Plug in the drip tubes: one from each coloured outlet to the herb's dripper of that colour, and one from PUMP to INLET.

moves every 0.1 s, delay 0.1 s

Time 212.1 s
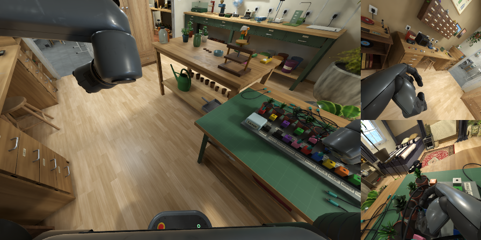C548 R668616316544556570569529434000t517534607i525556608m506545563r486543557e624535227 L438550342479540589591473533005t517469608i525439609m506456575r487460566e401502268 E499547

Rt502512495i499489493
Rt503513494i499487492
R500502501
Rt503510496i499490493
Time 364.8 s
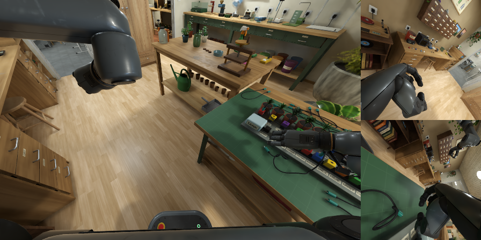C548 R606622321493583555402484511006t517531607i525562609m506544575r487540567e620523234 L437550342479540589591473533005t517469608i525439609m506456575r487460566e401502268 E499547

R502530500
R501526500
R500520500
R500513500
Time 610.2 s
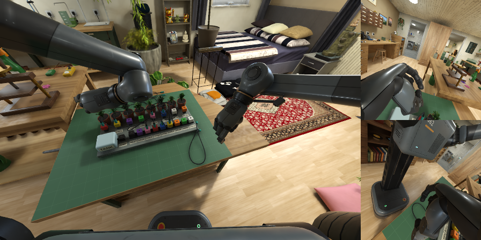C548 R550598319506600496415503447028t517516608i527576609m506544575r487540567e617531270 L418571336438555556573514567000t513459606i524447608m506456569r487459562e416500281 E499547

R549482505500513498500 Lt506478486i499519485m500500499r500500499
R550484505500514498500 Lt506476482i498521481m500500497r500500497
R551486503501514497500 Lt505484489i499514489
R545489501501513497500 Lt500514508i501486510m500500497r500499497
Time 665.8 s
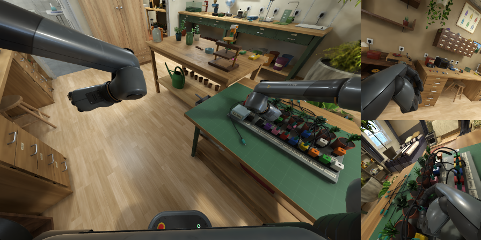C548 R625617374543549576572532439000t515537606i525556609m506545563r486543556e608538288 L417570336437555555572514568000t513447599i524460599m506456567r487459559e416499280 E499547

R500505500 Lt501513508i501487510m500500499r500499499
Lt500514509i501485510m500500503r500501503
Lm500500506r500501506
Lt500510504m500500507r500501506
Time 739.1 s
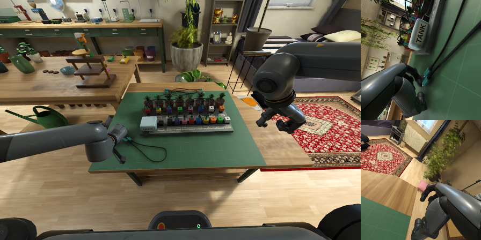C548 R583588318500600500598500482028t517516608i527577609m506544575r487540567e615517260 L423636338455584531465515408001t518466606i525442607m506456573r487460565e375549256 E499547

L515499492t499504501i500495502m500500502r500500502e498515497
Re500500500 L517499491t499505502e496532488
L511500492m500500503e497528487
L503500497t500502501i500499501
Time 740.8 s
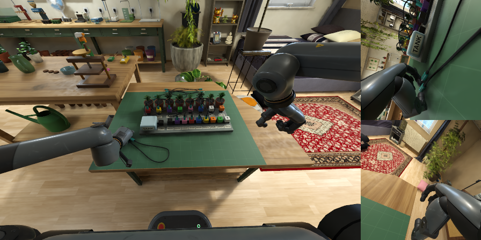C548 R583588318500600500598500482028t517516608i527577609m506544575r487540567e615517260 L430636336455584531465515408005t517469607i525439609m506456575r487460566e374559254 E499547

L499500511 B488500500
L500500513 B486500500
L500499514 B485500500
L499499513 B485500500
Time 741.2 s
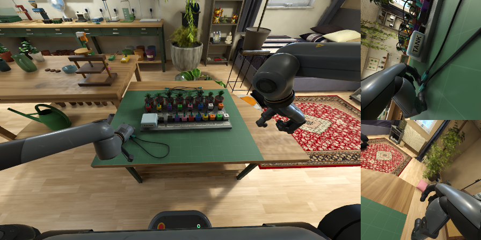C548 R583588318500600500598500482028t517516608i527577609m506544575r487540567e615517260 L430635342455584531465515408006t517469607i525438609m506456575r487460566e375561257 E499547

L500500513 B486500500
L500500513 B487500500
L499500511 B489500500
L500500509 B491500500
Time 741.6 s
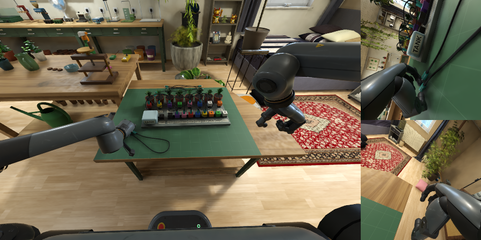C548 R583588318500600500598500482028t517516608i527577609m506544575r487540567e615517260 L430635347455584531465515408006t517469607i525438609m506456575r487460566e376563259 E499547

L500500507 B493500501
L500500504
hold
hold
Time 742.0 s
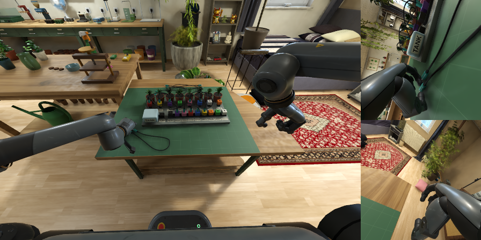C548 R583588318500600500598500482028t517516608i527577609m506544575r487540567e615517260 L430635349455584531465515408006t517469607i525438609m506456575r487460566e376564260 E499547

hold
hold
hold
hold
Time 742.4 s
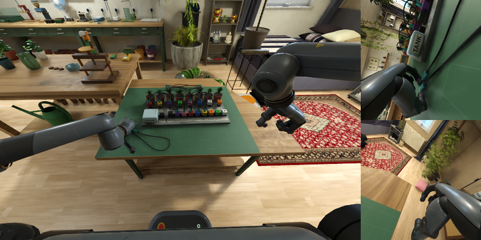C548 R583588318500600500598500482028t517516608i527577609m506544575r487540567e615517260 L430635349455584531465515408006t517469607i525438609m506456575r487460566e376564260 E499547

R500501500
R500504500e500504500 L500499500e500501500
R500508500e500508500 Le499503499
R500512500e500513500 Le499505498
R500514500e500516500 Le499506498
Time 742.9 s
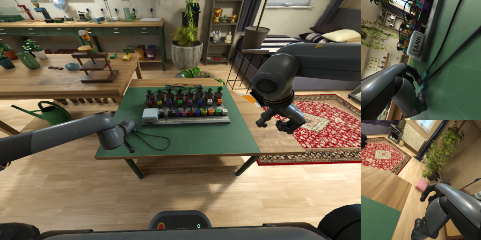C548 R583589318500600500598500482028t517516608i527577609m506544575r487540567e615518260 L430633349455584531465515408006t517469607i525438609m506456575r487460566e376563260 E499547

R500517500e500518499 Le499507498
R500517500e500518499 Le499507498
R500516500e500517500 Le499507498
R500513500e500514500 Le499506498
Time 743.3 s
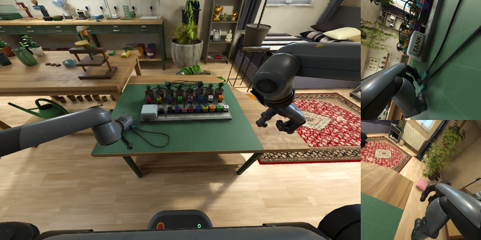C548 R583588318500600500598500482028t517516608i527577609m506544575r487540567e615517260 L430626349455584531465515408006t517469607i525438609m506456575r487460566e376558259 E499547

R500511500e500511500 L500500500e500505499
R500507500e500507500 Le500504500
hold
hold
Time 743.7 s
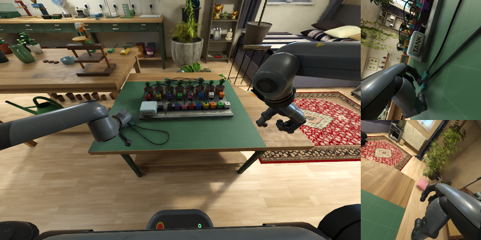C548 R583588318500600500598500482028t517516608i527577609m506544575r487540567e615517260 L430621349455584531465515408006t517469607i525438609m506456575r487460566e375555258 E499547

L501500501t500502500i500498500
L502501502
L502501502t500502500
L503500501
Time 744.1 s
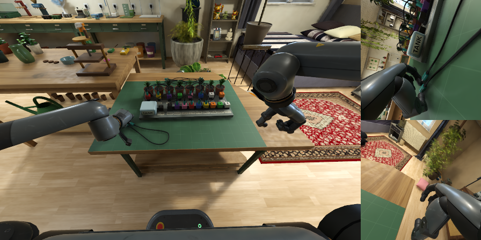C548 R583588318500600500598500482028t517516608i527577609m506544575r487540567e615517260 L430621349455584531465515408008t517471607i525436609m506456575r487460566e376556259 E499547

L504500499
L505500497
L506501496
L506501496
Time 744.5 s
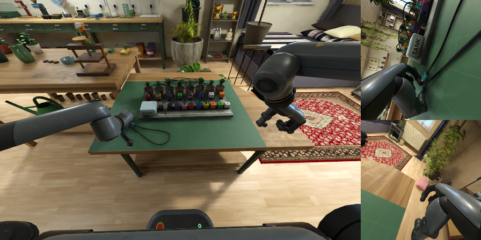C548 R583588318500600500598500482028t517516608i527577609m506544575r487540567e615517260 L432621348455584531465515408009t517471607i526436609m506456575r487460566e376557260 E499547

L505501497
L503501497
L502501498
hold
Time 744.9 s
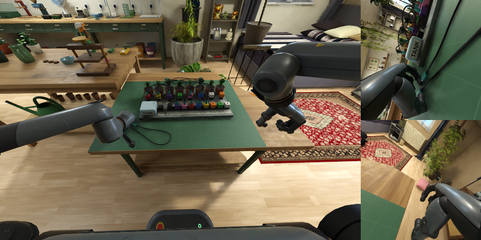C548 R583588318500600500598500482028t517516608i527577609m506544575r487540567e615517260 L434622347455584531465515408008t517471607i526436609m506456575r487460566e376558260 E499547

hold
hold
L497501500t501496500i500505500
L495501500
hold
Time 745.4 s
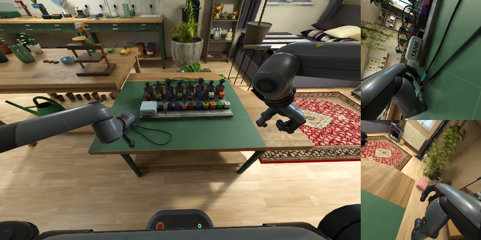C548 R583588318500600500598500482028t517516608i527577609m506544575r487540567e615517260 L433622347455584531465515408004t517468607i525440609m506456575r487460566e376557260 E499547

L498501500t500498500i500504500
Li500504501
Lt500501501i500502501
Lt501497498i500504498m500500499r500500499
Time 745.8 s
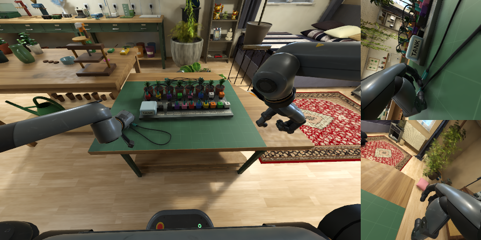C548 R583588318500600500598500482028t517516608i527577609m506544575r487540567e615517260 L433621347455584531465515408002t517467608i525443609m506456575r487460566e376557260 E499547

Lt501490495i499509494m500500497r500500497
Lt502485492i499513491
Lm500500497r500500497
Lt503485493i499515491m500500497r500500497
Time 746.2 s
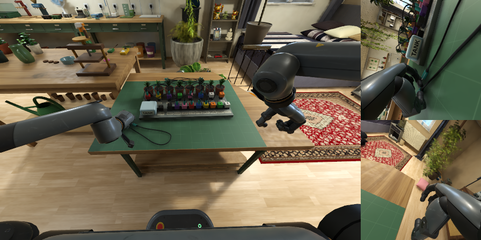C548 R583588318500600500598500482028t517516608i527577609m506544575r487540567e615517260 L432622347455584531465515408000t516466606i525443608m506456572r487460563e376557260 E499547

Lm500500497r500500497
Lm500500497r500500497
Lm500500497r500500497
hold
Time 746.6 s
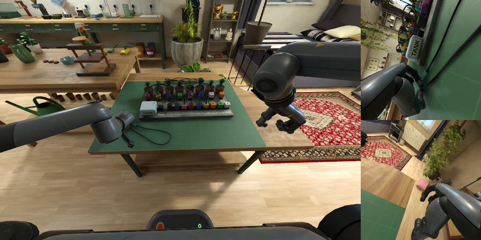C548 R583588318500600500598500482028t517516608i527577609m506544575r487540567e615517260 L433621347455584531465515408000t515464606i525444608m506456568r487460559e376557260 E499547

Lt505487494m500500497r500499498
hold
hold
Lt504490496i499511493m500500499r500499499
Lt502497499i500504498r500499500
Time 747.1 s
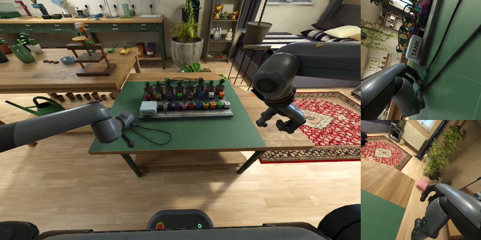C548 R583588318500600500598500482028t517516608i527577609m506544575r487540567e615517260 L433621347455584531465515408000t515464606i525444608m506456565r487459557e376557260 E499547

Lt500501500i500499500m500500501r500501501
Lt500501500r500501501
Lt500502500i500498500
Lt500502500i500497501
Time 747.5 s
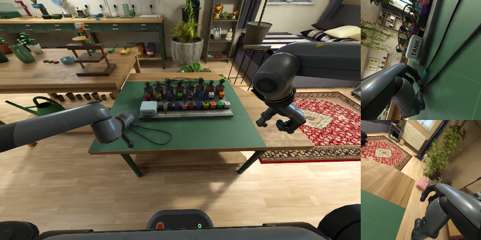C548 R583588318500600500598500482028t517516608i527577609m506544575r487540567e615517260 L432622347455584531465515408001t515466606i525443608m506456566r487459558e376557260 E499547

Lt501505500i501493501m500500501r500500501
Lt502505501i501492501m500500505r500501505
Lt502503501i501492501m500500506r500501506
Lm500500506r500500506
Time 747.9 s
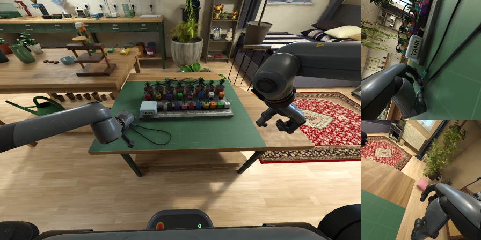C548 R583588318500600500598500482028t517516608i527577609m506544575r487540567e615517260 L432622347455584531465515408009t516471607i526436608m506456570r487460562e376557260 E499547

Li500496501m500500504
Lt501499500i500501500r500500502
Lt502495498i500506498m500500499r500500499
L499501501t502491497i499510496m500500497r500500497
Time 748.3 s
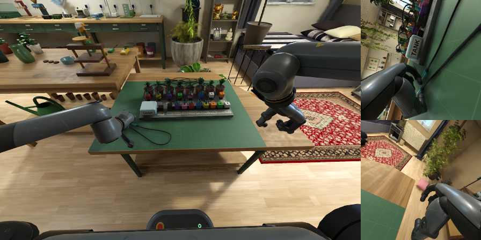C548 R583588318500600500598500482028t517516608i527577609m506544575r487540567e615517260 L432622347455584531465515408008t517470607i526436608m506456574r487460565e376557260 E499547

L498501501t502490497i499510496
Lt499505502i500496502m500500503r500500503
Lt499507503i500494504
Lt500509503i501493504r500500503
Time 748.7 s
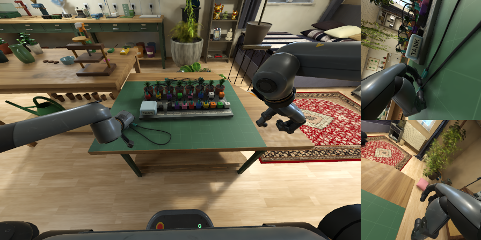C548 R583588318500600500598500482028t517516608i527577609m506544575r487540567e615517260 L432622348455584531465515408005t517468606i525438608m506456574r487460566e376557259 E499547

hold
Lt500505501
Lt500498500i499504500
Lt500497500i499505499
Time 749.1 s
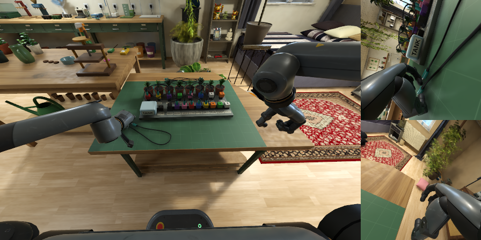C548 R583588318500600500598500482028t517516608i527577609m506544575r487540567e615517260 L432621348455584531465515408010t517473608i526435610m506456575r487460567e376557260 E499547

L499502500i499506499
Lt501497500i500505500
Li500505500
Lt501498500i500505500
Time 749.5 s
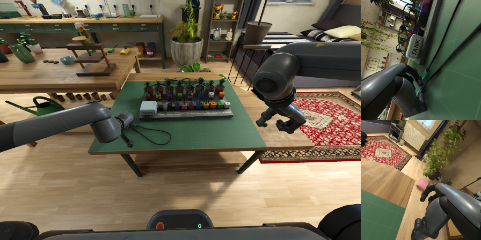C548 R583588318500600500598500482028t517516608i527577609m506544575r487540567e615517260 L432621348455584531465515408003t517469608i525442609m506456575r487460567e376557259 E499547

Lt500497500i499505500
Lt500499499i500501499
Lt501493496i499506496m500500497r500500498
Lt502487493i499511492r500500497
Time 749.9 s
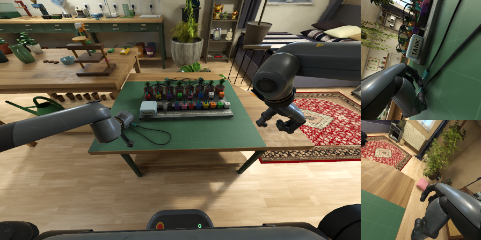C548 R583588318500600500598500482028t517516608i527577609m506544575r487540567e615517260 L432622348455584531465515408001t517468607i525444608m506456574r487460566e376557259 E499547

Lt503485493i499513492m500500497r500500497
Lt503484493i499515491m500500497r500500497
Lm500500497r500500497
Lm500500497r500500497
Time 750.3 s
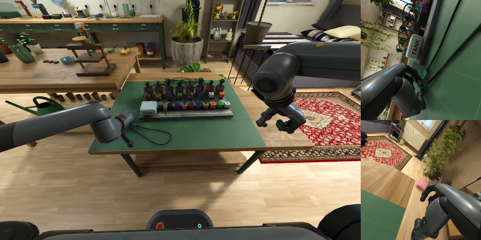C548 R583588318500600500598500482028t517516608i527577609m506544575r487540567e615517260 L432621348455584531465515408000t515466607i525444609m506456570r487460562e375557259 E499547

Lm500500497r500500497
hold
Lt506487494m500500497r500499497
hold
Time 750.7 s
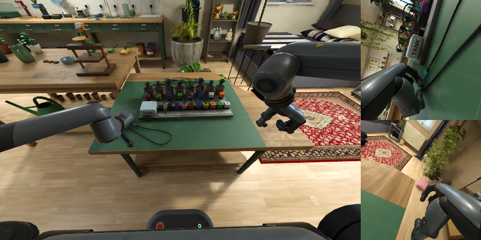C548 R583588318500600500598500482028t517516608i527577609m506544575r487540567e615517260 L432621348455584531465515408000t515465606i525445609m506456567r487460559e376557259 E499547

Li499515490m500500497
Lm500499498r500499499
hold
hold
L500495500500499500500
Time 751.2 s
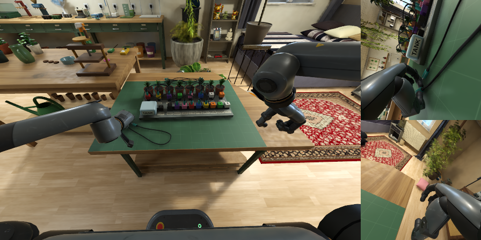C548 R583588318500600500598500482028t517516608i527577609m506544575r487540567e615517260 L432621348455584531465515408000t515465606i525445609m506455564r487458557e376557259 E499547

L501485500499498499500
L503481503498494497500t505489495i499514491m500500499r500499499
L506485504497489494500t505493498i499510494
L508490504496486493500t505496499i500508495
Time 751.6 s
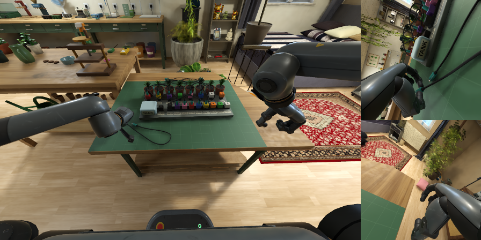C548 R583588318500600500598500482028t517516608i527577609m506544575r487540567e615517260 L433616348457587524474514404000t515465607i525445609m506455563r486457556e376556262 E499547

R500500500 L508491505496484492500
L508491505497484492500t503494498
L508491504497484492500
L507491504498484491500
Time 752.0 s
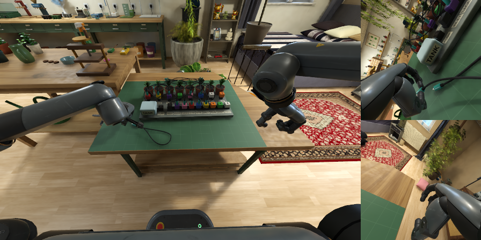C548 R583588318500600500598500482028t517516608i527577609m506544575r487540567e615517260 L437612350464593510499510401001t517467608i525445609m506455563r486457556e380561270 E499547

L507492504499484491500
L508492504499484491500
L508492504499484491500
L508491504500485492500
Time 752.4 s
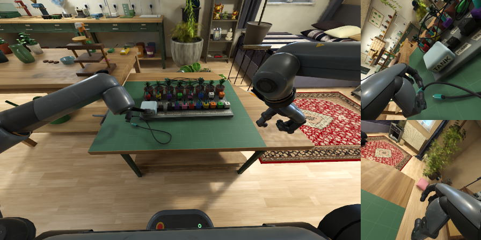C548 R583588318500600500598500482028t517516608i527577609m506544575r487540567e615517260 L441608351476597500525507403001t517467608i525445609m506455563r486457556e384564276 E499547

L508491504500485492500
L508492504501484491500
L508492504502484491500
L507493504502485491500
